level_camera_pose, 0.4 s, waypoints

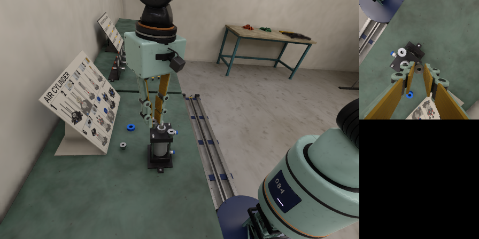R -39 347 409, 0 100 0, -78 0 -63, 24. Camera 1433, 8 64 76, 99 -12 0
R490587352500600500422500437024

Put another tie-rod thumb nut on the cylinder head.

R490593353500600500463500407016
